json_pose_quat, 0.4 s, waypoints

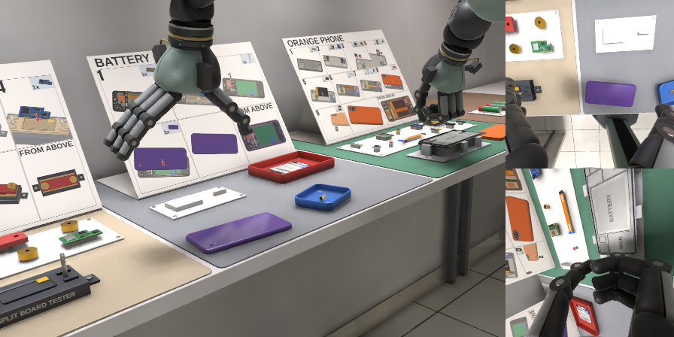R 517 -290 93, 50 -6 -86, -87 -1 -50, 0, tips 0 0 145, 23 11 108, 0 11 108, -23 11 108. L 420 324 146, 21 6 -98, 3 -100 -5, 126, tips 0 102 125, 23 -103 128, 0 -101 130, -23 -101 130. Camera -276 615 318, 83 -48 -27, -51 -86 -6
{"right": {"position": [0.517, -0.290, 0.093], "rotation": [0.160, -0.682, 0.683, -0.205], "gripper": 0.000, "thumb": [0.000, 0.000, 0.145], "index": [0.023, 0.011, 0.108], "middle": [0.000, 0.011, 0.108], "ring": [-0.023, 0.011, 0.108]}, "left": {"position": [0.420, 0.324, 0.146], "rotation": [0.028, -0.994, -0.013, -0.105], "gripper": 0.126, "thumb": [0.000, 0.102, 0.125], "index": [0.023, -0.103, 0.128], "middle": [0.000, -0.101, 0.130], "ring": [-0.023, -0.101, 0.130]}}

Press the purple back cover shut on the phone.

{"right": {"middle": [0.000, 0.012, 0.108]}, "left": {"position": [0.423, 0.329, 0.153], "rotation": [0.032, -0.994, -0.014, -0.108], "middle": [0.000, -0.103, 0.128], "ring": [-0.023, -0.102, 0.128]}}
